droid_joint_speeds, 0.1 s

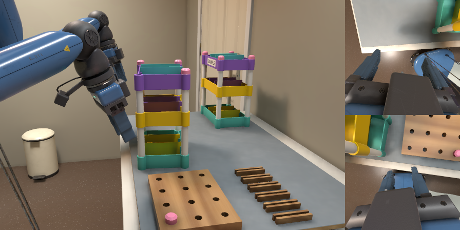R joints -35 -13 120 -9 -87 25, 379 -48 160, 36 7 -93, 15 -99 -1, 40. L joints 34 4 110 15 -104 -52, 445 397 197, 27 -11 -96, -39 -92 0, 94. Torso joints 831. Base. Camera 272 -682 394, 32 90 -29, 94 -33 0

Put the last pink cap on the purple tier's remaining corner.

[0.77, -0.15, -0.26, 0.27, 0.51, -0.70, 0.58, 0.00, 0.00, -0.01, 0.00, 0.00, 0.00, 0.00, 0.000, 0.000, 0.000, 0.00]
